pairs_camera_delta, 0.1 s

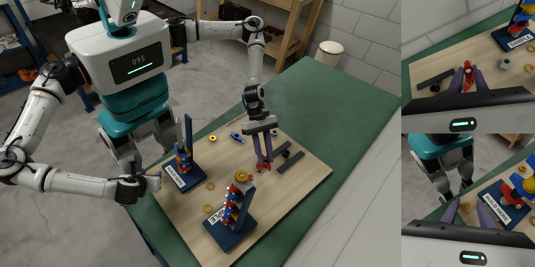R -191 158 908, 4 -2 100, 100 6 -4, 51. L 250 104 903, 22 96 16, -94 25 -22, 29. Base. Camera 835, 1 -65 -76

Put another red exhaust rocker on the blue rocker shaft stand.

R: position x=+0 y=+0 z=+0 rotation rx=-0.1 ry=+0.0 rz=+0.0 grip=+1 | L: position x=-41 y=-1 z=+12 rotation rx=+0.1 ry=-7.4 rz=-8.3 grip=-29 | base forward=+0 left=+0 turn_left=+0.0
